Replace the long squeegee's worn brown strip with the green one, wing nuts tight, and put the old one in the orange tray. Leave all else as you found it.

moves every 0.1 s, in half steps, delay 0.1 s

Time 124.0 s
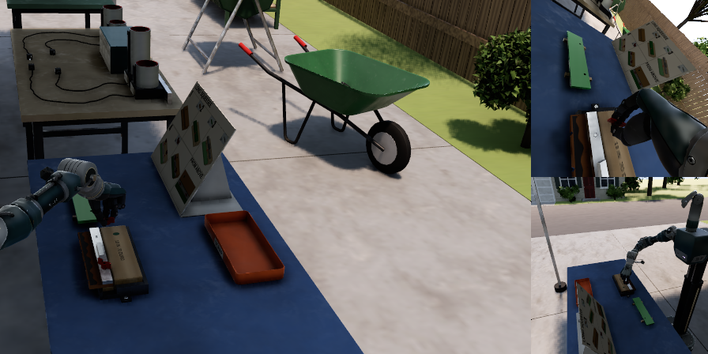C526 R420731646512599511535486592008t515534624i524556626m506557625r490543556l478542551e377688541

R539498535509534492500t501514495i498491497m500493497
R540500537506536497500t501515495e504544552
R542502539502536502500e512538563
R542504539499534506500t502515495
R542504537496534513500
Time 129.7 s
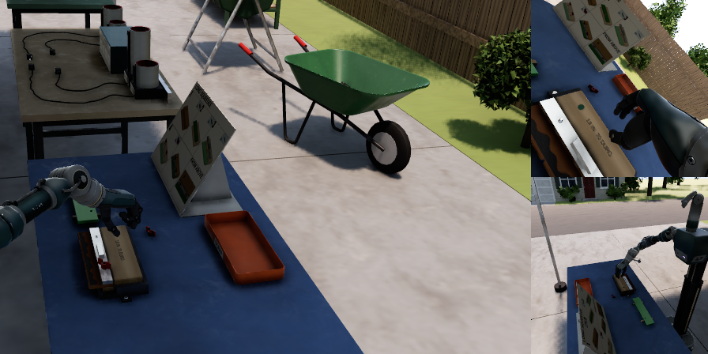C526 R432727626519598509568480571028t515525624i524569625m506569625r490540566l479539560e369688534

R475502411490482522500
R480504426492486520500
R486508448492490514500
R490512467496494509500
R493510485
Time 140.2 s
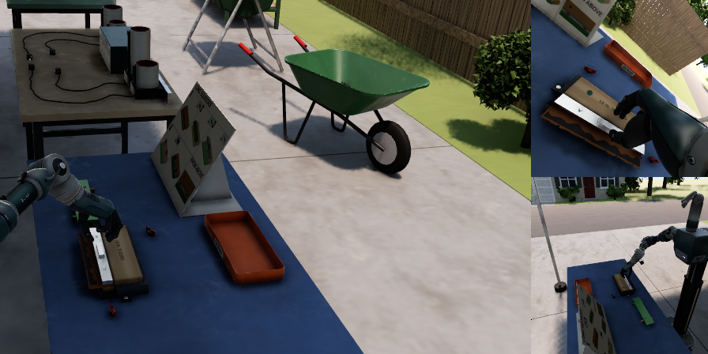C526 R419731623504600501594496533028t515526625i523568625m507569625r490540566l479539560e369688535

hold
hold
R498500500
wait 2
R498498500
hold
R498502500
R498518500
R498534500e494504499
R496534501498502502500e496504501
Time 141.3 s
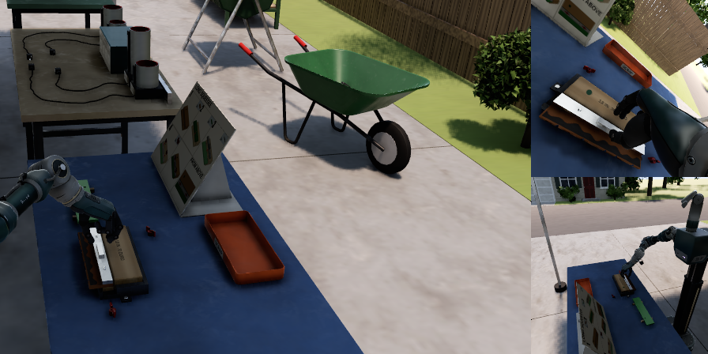C526 R419733623504600501594496533028t515526625i523568625m507569625r490540566l479539560e369688534

R496524503t500504500i500497500m499497500
R498514502500500500500t500506500i500495500m499495500
Rt500506500m500495500
R498502500t500506500i500495500m500495500
Rt500505500i500495500m500495500
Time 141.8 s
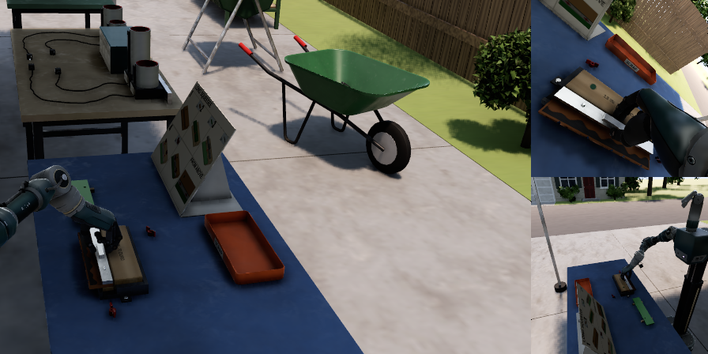C526 R419739623503600501595497532019t515531625i523564625m506564625r490540566l479539560e368689535

R496502503t500505500i500495500m500495500
Rt500501500i500495500m500495500
Rt500500499m500495500
R498500500t501512496i499495498m500496498r500500499l500500499
Rt503524491i498491496m499492495r500500497l501500497
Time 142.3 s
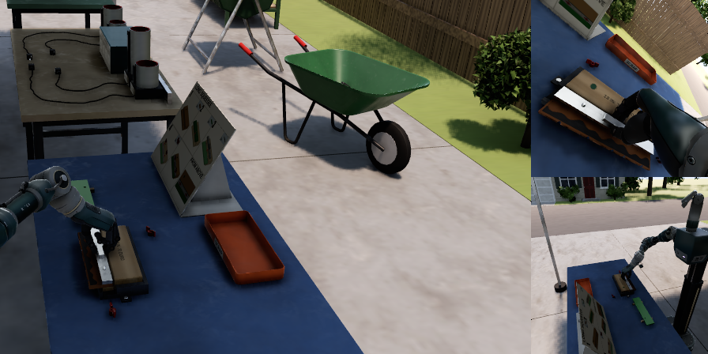C526 R419739623503600501595497532011t515533625i524558626m506558626r490540566l479539560e368690535

Rt504532486i498488494m499489493
Rt504530487r500500497l501501497
Rt503528488i498487495m500487494r500500497l501501497
hold
R498488502r500500497l500500498
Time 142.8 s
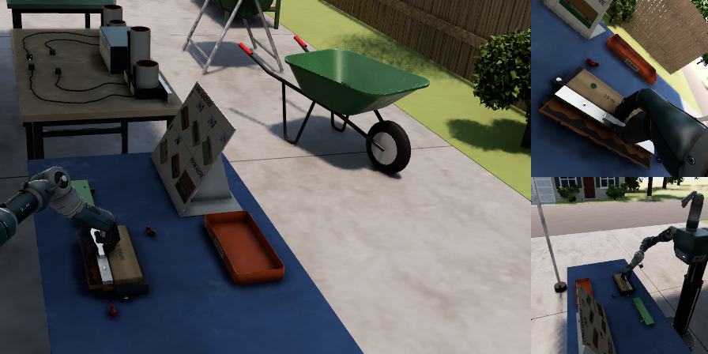C526 R419739623503600501595497532007t515536624i524558625m507558625r490540561l479540555e368690535

R498476500r500500497l500500498
R498466502
R502462502502500498500m498487493r500501498l500501498
R525466501504500489500
R547474501505500483500
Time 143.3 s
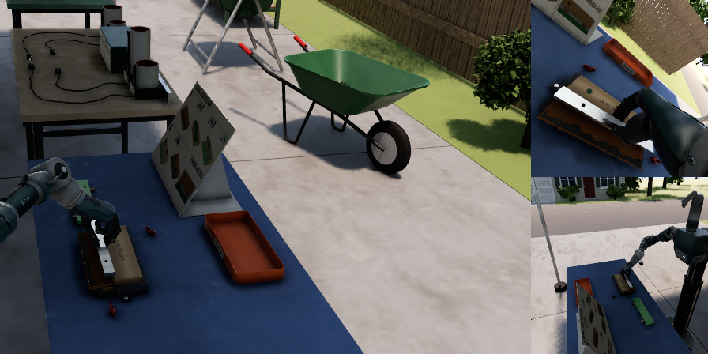C526 R421733623505600502595495532007t515536624i524558625m507559625r490540558l479540552e369688535

R571482501506500477500t504527488r499501499l500501499
R589488499508500476500
R600494499504500489500
R602500501499500506500t503527488r500501499
R594508502493500518500
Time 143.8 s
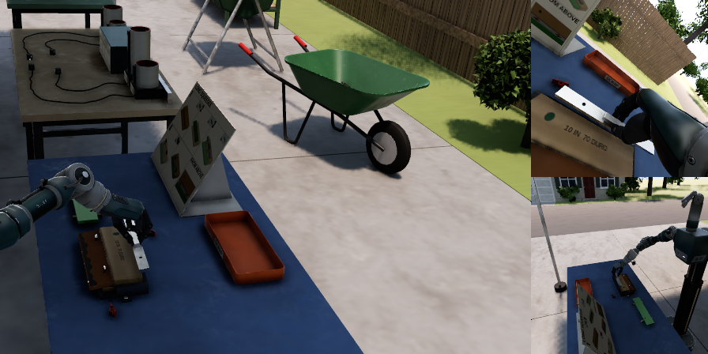C526 R443730623518598506593481532007t515536624i524559625m507558625r490542557l478541551e372688537

R578518503492500522500e554496549
R551528502493500518500e538500540
R529534501496502511500e519506527
R510540500
R502544502500500500500
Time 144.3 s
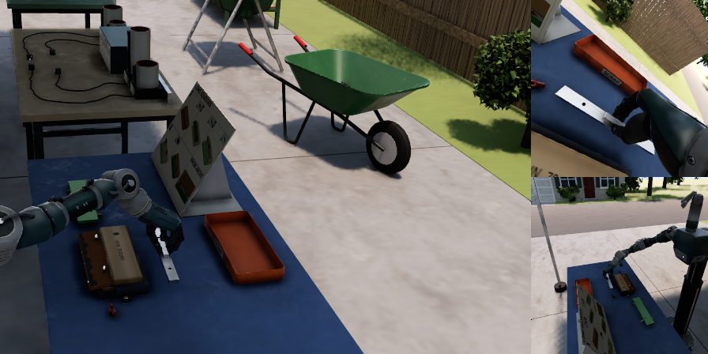C526 R459737623502600500595498532007t515536624i524559625m507559625r490542556l478541551e383689548

R498542502
R498534502
R496518501
hold
hold
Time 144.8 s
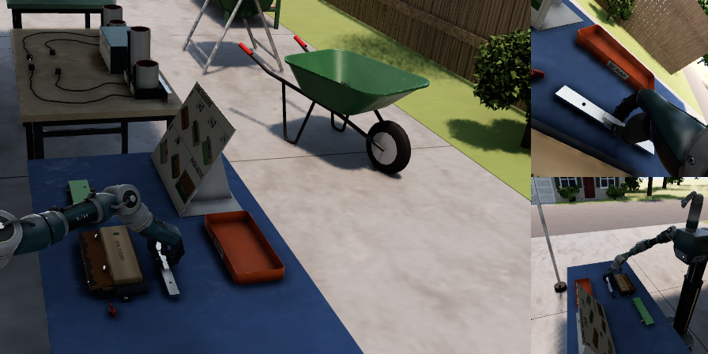C526 R459746623502600501595497532007t515536624i524559625m507558625r490542556l478541551e381693550

hold
R498498500
R498500500
R498502502
R498504502
R498504502
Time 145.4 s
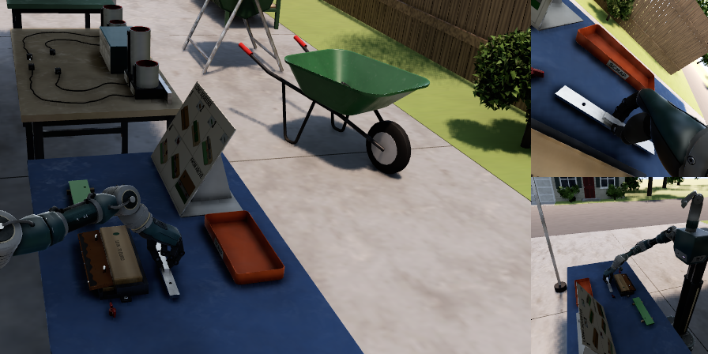C526 R459747623503600501595497532007t515536624i524559625m507558625r490542556l478541551e381693550

R496504501
R496502501
R496506501
R498498502
hold
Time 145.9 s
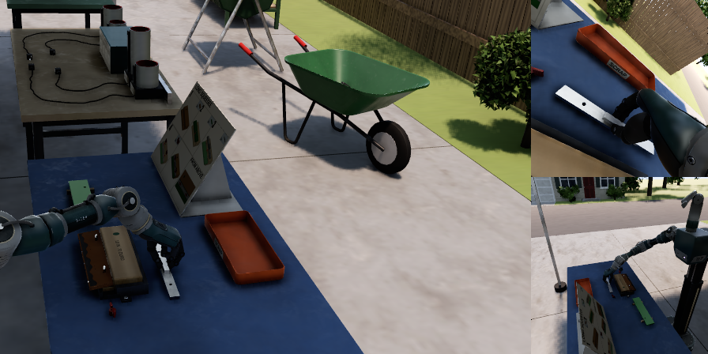C526 R459748623503600501595497532007t515536624i524559625m507558625r490542556l478541551e381693550

hold
R496498501
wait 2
R496500501t501514495i499493497m499493497
Rt499500500i500499500m500499500
Rt500499500i500501500m500501500
R498498500t500499500i500502500m500502500
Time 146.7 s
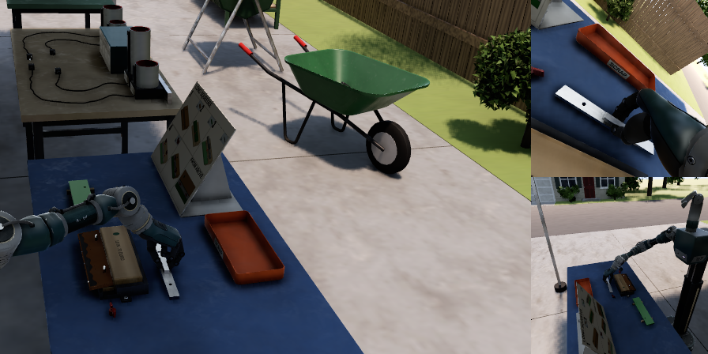C526 R459748623503600501595497532010t515535625i524559625m507559625r490542556l478541551e381693550

Rt500499500i500502500m500502500
R498496502t500498500i500503500m500503500
Rt500491500i500508500m500509500r500500503l500499501
R496492503500500498500i500506500m500507500r500499504l500498505
R496478501501500496500r500497505
R496462499503500493500t500498500i500501500r500499505
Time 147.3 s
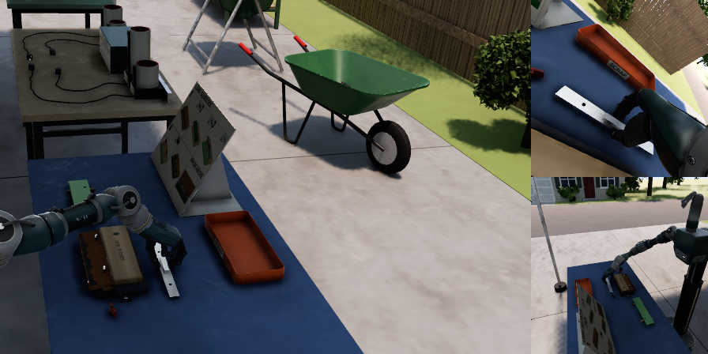C526 R459747623503600501595497532025t515527625i524567625m507568625r490542559l478540553e381693550

R490444500504500489500r500499504
R479438498505500483500r500501503l501500502
R450448495508500476500r500500502
R421468493509500472500r500500502
R397486491510500468500l500500502
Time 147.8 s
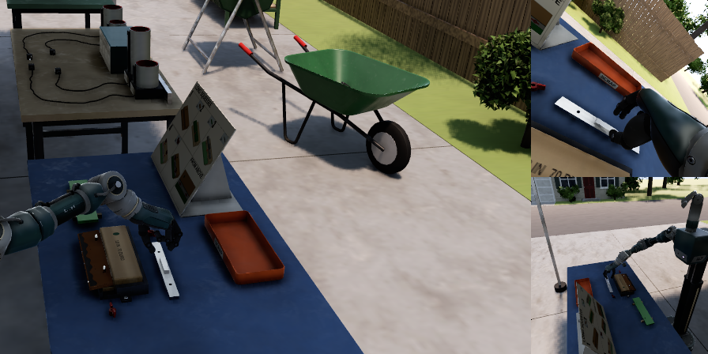C526 R455734622516599505593483531028t515525625i524568625m507568625r490540564l479539557e377690543

R386496489512498467500
R382502490512498467500e412498444
R384504491512498465500e410500454
R384504491512500465500e405504463
R386506489512500465500e401506472
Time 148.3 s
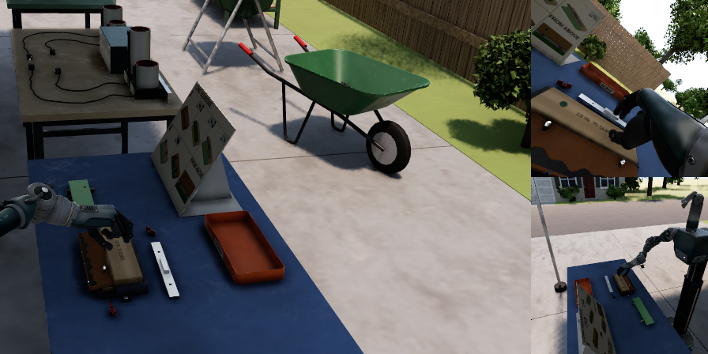C526 R427731619545588515583452528028t515525625i524568625m507568625r490540566l478539559e355691528

R395510492512500465500e403510482
R409520493512500465500e411514493
R438536494512500465500
R463550499512498465500
R484554501509498470500
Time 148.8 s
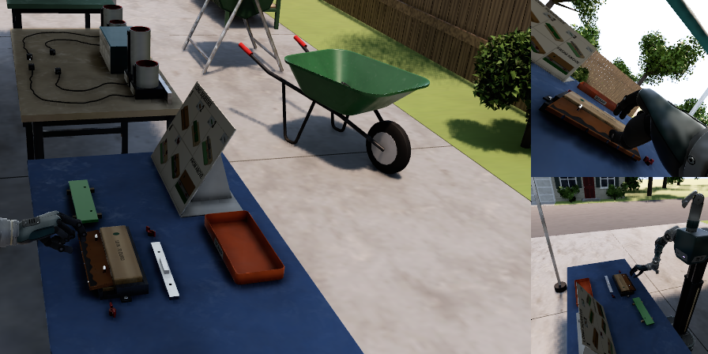C526 R404734617570567524564426521028t515525625i524568625m507568625r490540566l478539559e331694525

R494546503506500478500
R501526504504500487500
hold
hold
R498500500
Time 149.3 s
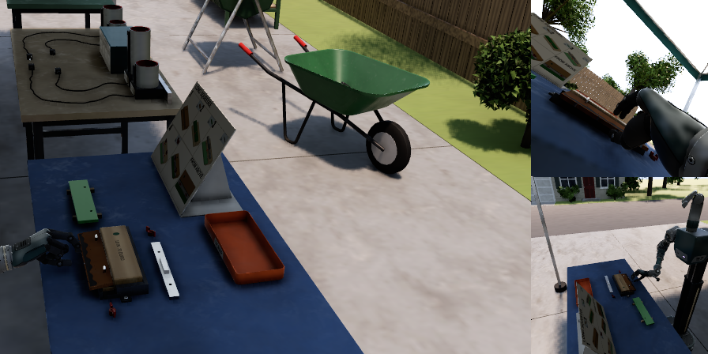C526 R403742617581552527549415517028t515525625i524568625m507568625r490540566l478539559e327701530

hold
hold
R507510503503500493500
R515520505506500487500
R520520508507500482500
R520512510507500482500
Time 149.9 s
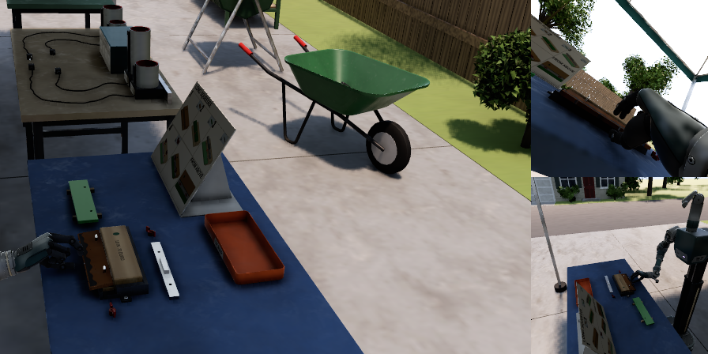C526 R405745618584547529544411515028t515525625i524568625m507568625r490540566l478539559e328703532

R520506508505500485500
R518504507506500487500
R514504508504500489500
R511502506502500491500t500497500
R507502505
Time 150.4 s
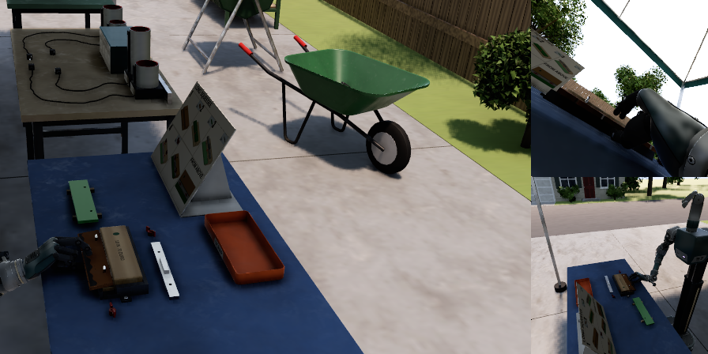C526 R410745619589534531532406511025t515528624i524568625m507568625r490540566l478539559e330709538

Rt500496500
Rt500495500
Rt500500501i500497500m499497500
Rt500502501i500495500m499495500
Rt500503501i500495500m500495500
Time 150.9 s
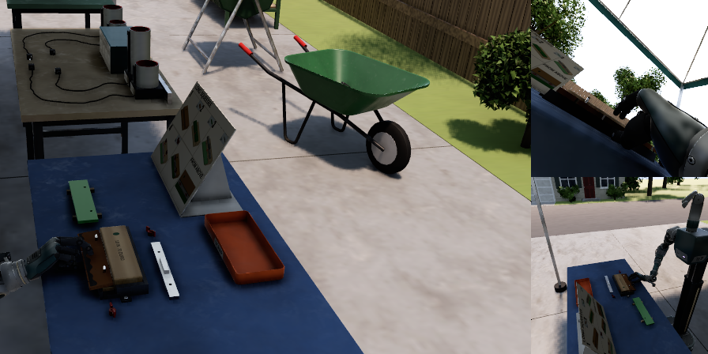C526 R410745620589533531531406510024t515529624i524566625m506567625r490540566l478539559e331710539

Rt500504500i500495500m500495500
Rt500505500i500495500m500495500
Rt500505500i500495500m500495500
Rt500505500i500495500m500495500
Rt500505500i500494500m500495500
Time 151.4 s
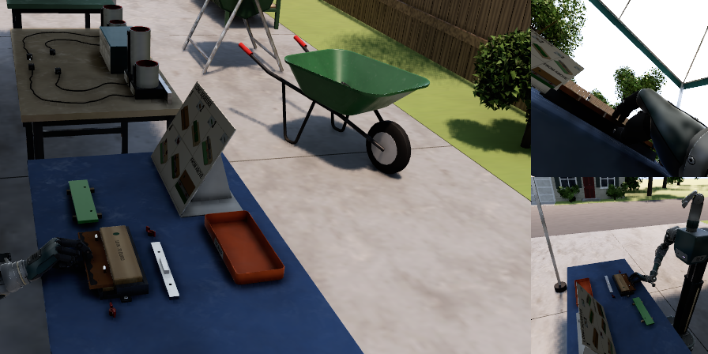C526 R410746620589533531531406511010t515534625i524559626m506559625r490540566l478539559e331710539

Rt500501500i500499500m500499500
Rt501516494i498493497m500493496r500500499l501500499
Rt503530485i497486493m499487492r500500497l501500497
Rt505539478i496480490m499482489
Rt505537479r500500497
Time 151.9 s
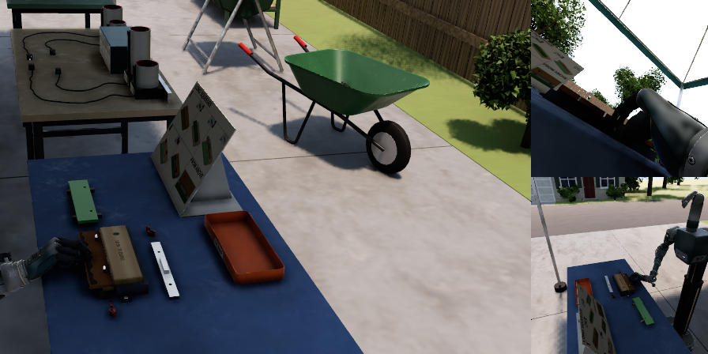C526 R410746620589533531531406510005t515537624i524557625m506557625r490540564l479539558e331710539

Rt505537480m500482490r500500497l501500498
Rt505538479l501501498
Rt504538479r500500497l500500498
Ri490482491m501483491r500500497l500500498
R496504503500498500500
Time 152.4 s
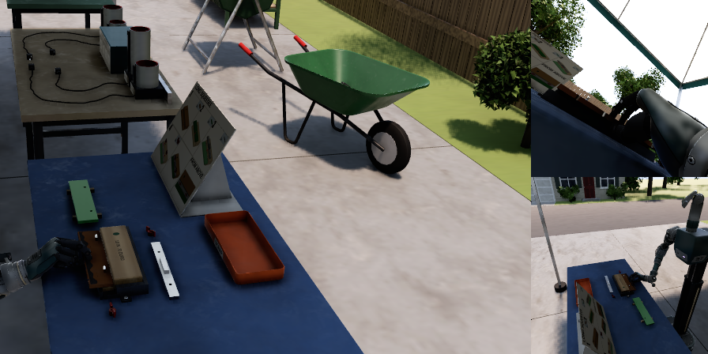C526 R411745619590532530531405510004t517537624i530555625m505556624r490540560l479540554e331710539

R496502503504500489500i489481491r500501498l500501498
R496498503506500477500
R496494503506498477500
R498492502506498480500i490480490m499485492r500501499l500501499
R498490502506500487500
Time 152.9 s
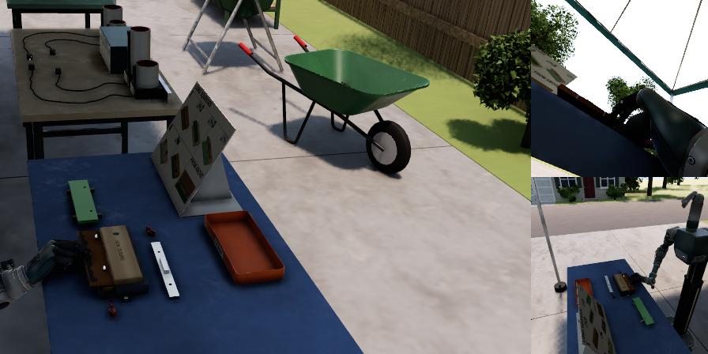C526 R410744619593518532517402505003t517538624i529556625m506556625r490541558l479541552e332713542

R498488502502500491500
R500488502501500494500t504536480r499501499
R500488502
R500488502
R498488500
